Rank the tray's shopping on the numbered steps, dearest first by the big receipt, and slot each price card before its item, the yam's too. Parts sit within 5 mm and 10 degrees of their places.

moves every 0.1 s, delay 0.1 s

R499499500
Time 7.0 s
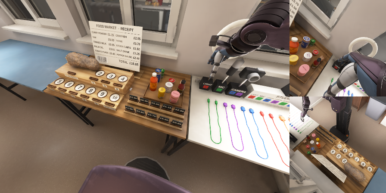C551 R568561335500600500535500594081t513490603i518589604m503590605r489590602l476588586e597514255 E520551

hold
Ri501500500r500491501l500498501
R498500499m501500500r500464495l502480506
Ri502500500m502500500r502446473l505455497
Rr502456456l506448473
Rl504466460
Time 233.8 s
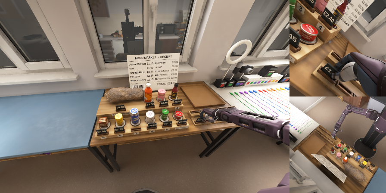C540 R599638352499600507487493599003t513532606i520547606m505546607r492534555l482533550e609560270 E492540

Rt501512496m500495497l500500499
R499494499t502518494i498496498m499492497r500500498l500500498
R498483499t502520493i498494497m499491496
R493470498t502518493i498492497m499490495r500500497l501500498
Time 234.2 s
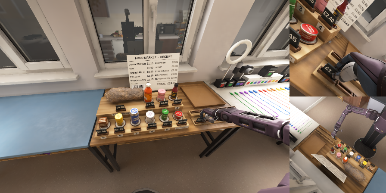C540 R599637352499600507487493599001t513533605i520546606m506546606r492534555l482533549e609560270 E492540

R485460497l501500498
R474457495r500500498
R462462494500500501500r500500498l500500498
R453470493
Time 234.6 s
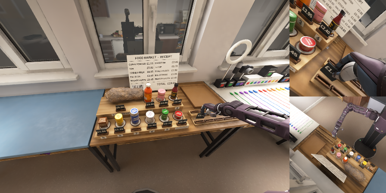C540 R594624351499600507487493599000t513534605i519547606m506546606r492533552l483533547e611557264 E492540

R447478492499500502500t501517494r500500498l500500498
R444485491499499503500
R443490491500499503500r499500498l500501498
R443494491500500503500e492494520
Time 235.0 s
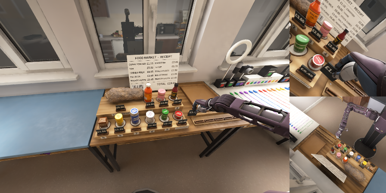C540 R575614348497600507487493599000t513534605i519547606m506546606r492533550l483533545e611556265 E492540

R443496491499500503500e490494524
R443498491499500503500t501517493r500501499l500501499e487495528
R443500491499500503500e483498531
R442500491500500504500e479498534
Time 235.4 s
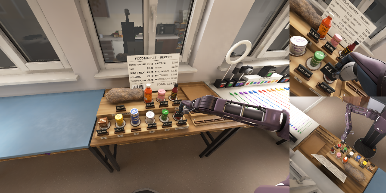C540 R552613345493600506487493599000t513534605i519547606m506546606r491533548l482534543e607555274 E492540

R443500491500500504500
R443501491499500503500
R443502490499500503500r500501499l500501500
R443503490500500503500e465503536
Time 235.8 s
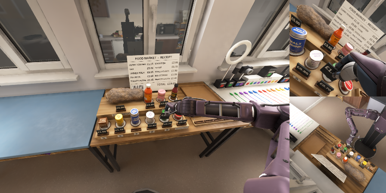C540 R530613341489599506488493599000t513534605i519547606m506546606r492534548l482534543e598555288 E492540

R443504491500499503500
R444507491500499503500
R444509491
R450513491500500502500e456512525
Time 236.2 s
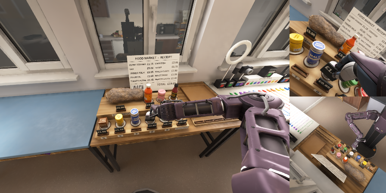C540 R508615338485599505487493599000t513534605i519547606m506546606r492535547l482535543e583557302 E492540

R457517493
R470520494
R484519497
R494514498
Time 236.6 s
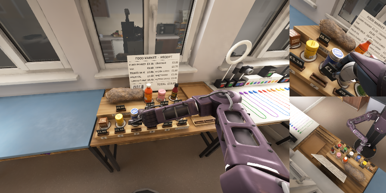C540 R491621335483598505487493599000t513534605i519547606m506546606r492535547l482535543e567562310 E492540

hold
R499502499500500500500
hold
hold
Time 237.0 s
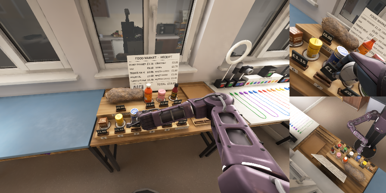C540 R489625335483598505487493599000t513534605i519547606m506546606r492535547l482535543e565565311 E492540

R500499499
hold
R499501498502500500500
R498505496504498500500
R498509495505497500500
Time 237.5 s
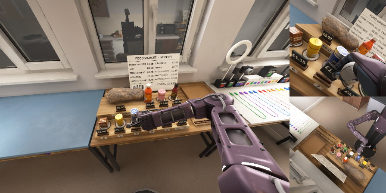C540 R489626335483598506487492599000t513534605i519547606m506546606r492535547l482535543e565566311 E492540

R499511495504497500500
R499512497503498500500
R499511499e498504500
R500508500e499502500
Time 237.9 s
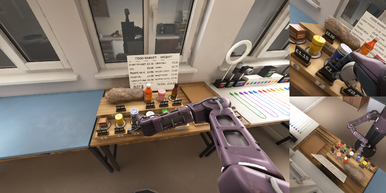C540 R489630334483598511484487598000t513534605i519547606m506546606r492535547l482535543e565569310 E492540

R502504500
R502503499501500497500
R498503499501500492500t500516494i499492497r500501500
R494505499501500489500
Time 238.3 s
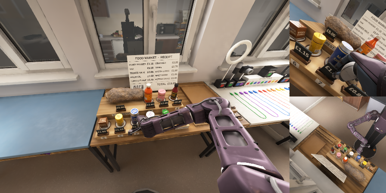C540 R490632334485598511483486598000t513534605i519547606m506546606r492535547l482535543e565570310 E492540

R493506499501500489500e475495508
R495505498501500491500e480492507
R497502499
R499500499
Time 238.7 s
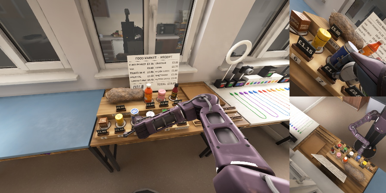C540 R488634334498599513481487597000t513533605i520546606m506546606r492536547l482535543e557568313 E492540

hold
hold
hold
hold
R500501499
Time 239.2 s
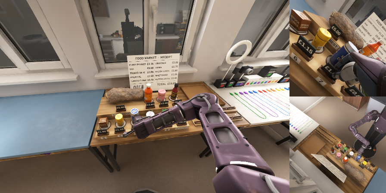C540 R488634334498599512482487597000t513533605i520546606m506546606r492536547l482535543e556568313 E492540

hold
hold
R500500499t500508498i499496499m499495498
Rt499500500i500499500m500499500e499495501
R500499499t500498500i500502500m500502500e496491502
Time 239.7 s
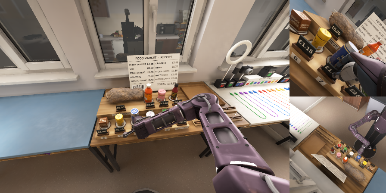C540 R488634334498599513481487597000t513533605i520547606m506546606r492536547l482535543e556568313 E492540

R500497499t500496500i500504500m500504500e495486503
R499488499501500500500t500493499i500508499m500507499r500500501l500500501e496481503
R499476498t500499499i500501499m500501499r500498502l500500502e495470503
R499461496t500490499i500510500m500510499r500498505l500498504
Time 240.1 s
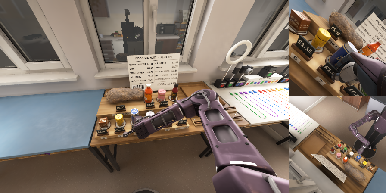C540 R489633334498599513482487597009t513529605i520550606m505550606r492536547l482535543e555563314 E492540

R500451493t500488499i500511500m500512499r500500504l501497504e492438498
R500449489t500488500m500512500r500500503l501498504e493433495
R501453485m500506500r500500502l500499503e491436490
R500463484e495452489
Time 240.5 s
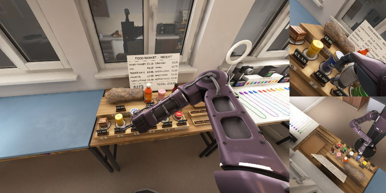C541 R489616332498599514481486597031t513518604i520561605m506561605r492535552l482533548e552542314 E492540

R501475486r500500502e493463489
R500487491e495478493
Rr500500502l501500501
Rt500501500
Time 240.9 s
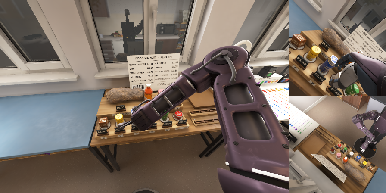C540 R489605327498599513482486597036t512515605i520563605m506563605r492534554l482533549e550527310 E492540

hold
hold
hold
R499499499
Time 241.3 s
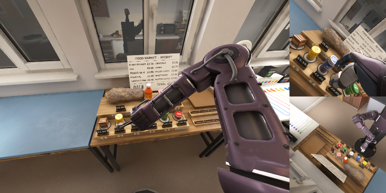C540 R489605326498599513482487597035t513516605i520563605m506563605r492534555l482533550e550527310 E492540

hold
hold
hold
hold
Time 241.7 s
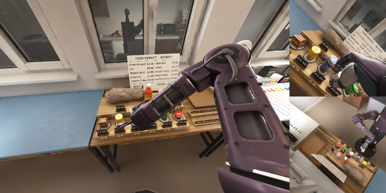C540 R489604326498599513482487597035t513516605i520563605m506563605r492534555l482533550e550527310 E492540

hold
hold
hold
hold
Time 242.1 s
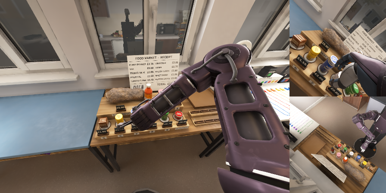C540 R489604327498599513482487597035t513516605i520563605m506563605r492534555l482533550e550527310 E492540

done
